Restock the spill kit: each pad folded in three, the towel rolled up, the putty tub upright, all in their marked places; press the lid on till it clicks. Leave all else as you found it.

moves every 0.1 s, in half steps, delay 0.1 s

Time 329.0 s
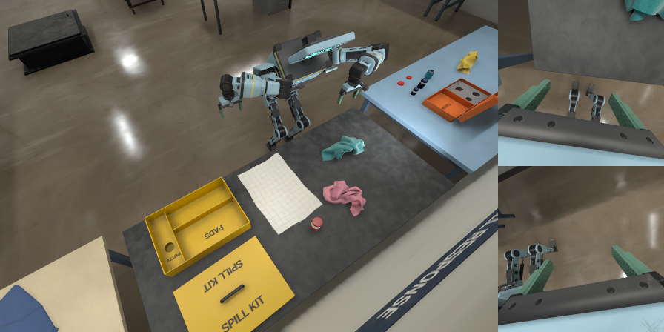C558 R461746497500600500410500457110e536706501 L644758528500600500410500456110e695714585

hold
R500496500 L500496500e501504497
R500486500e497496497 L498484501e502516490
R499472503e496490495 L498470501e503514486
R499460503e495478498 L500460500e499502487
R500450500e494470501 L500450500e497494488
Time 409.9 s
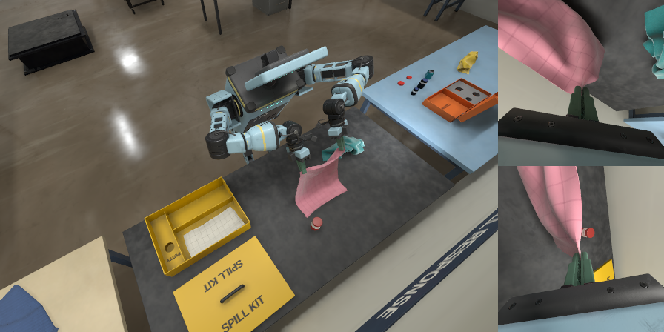C558 R550729381529584454543446428002e459682387 L601729411530584454556524580002e632679496

R468562551517500510500e498518494 L470562552510470518500
R469562550516500511500e499520494 L472562551510470518500
R469560550516500511500e501524493 L471562549509470520500
R469562550517500510500e499526492 L469562550509468520500
R469562550515500509500e501526493 L469562550508468518500
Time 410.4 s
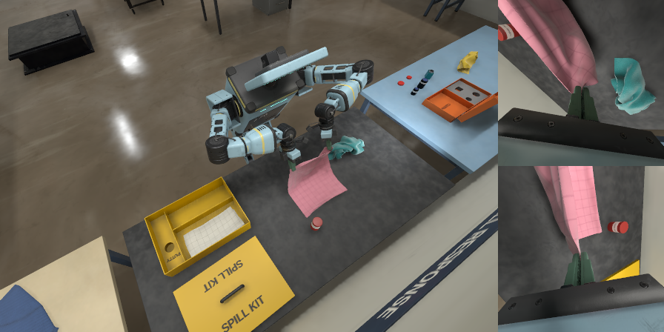C558 R542746395521592468548462421002e459688385 L593746425525592470526524594002e634684494

R469564550516500511500e503528492 L469562550508470518500
R469562550516500511500e506528493 L470562552508470518500
R468562553517500510500e504526494 L470562552509468520500
R468562553517500508500e506530493 L469562550509468520500
R469560550515500509500 L469562548510470518500
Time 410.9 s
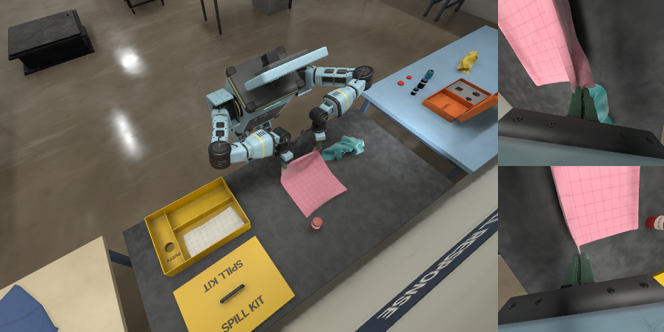C558 R533763409512597482550478416002e460695383 L584763439515597483493519598002e636693493

R469560548516500511500e507520495 L469562550510470518500e506536499
R469558548515500509500e507536497 L469558548507470517500
R469562550512500508500 L469562550508470514500
R468566551512500508500 L470566552509470511500
R468564551511500506500 L469564550509470507500
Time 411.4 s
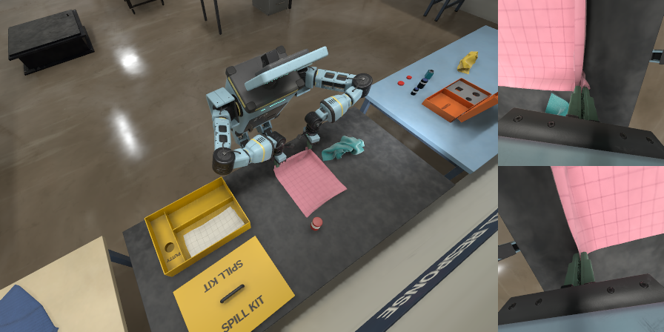C558 R525781423504600494551493415002e462706382 L576780453504600493464508593002e637704493

R469562550509500507500 L469560550509472507500
R475546539507500506500 L477546538507480506500
R484528524506500504500 L487528525504486505500
R491514510 L494514511
L499504503
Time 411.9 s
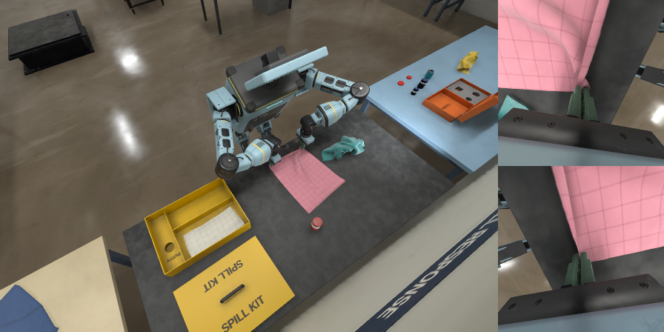C558 R520791431501600501551500414002e464715382 L570791461500600499449501586002e637713492

R500500500
hold
R500500500500500500510 L500500500500500500510
R498498501500500500508 L501500502500500500508
R497498503500500500519 L499498503500500500516
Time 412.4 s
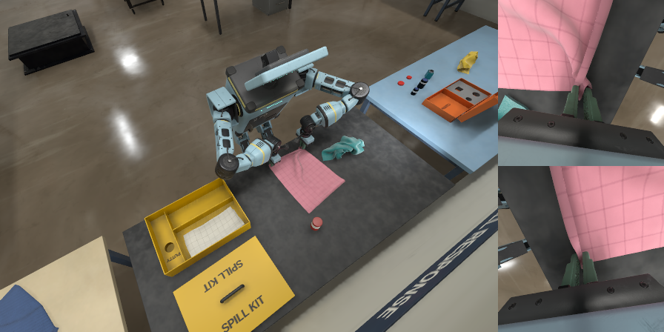C558 R519791432501600501551500414010e463715382 L570791462500600499449501586010e637713492

R497496503 L497496503
R498488505500500500522 L496488506500500500521
R496452506e502462499 L495452509e499464503
R499414503500500500527 L498414505502500499506e500438504
R511404480 L512404482e501434513
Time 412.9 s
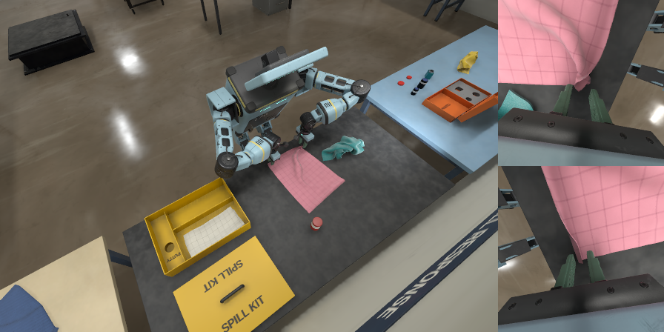C558 R519781433501600500551500414037e463707382 L569781463500600499449501586038e637706492

R528414453501500502506 L528414455500500500504
R539424435 L541424434
R545430428500500500504 L545432428502500499505
R544432424 L544434426
R541438428500500500500 L542436430500500500500
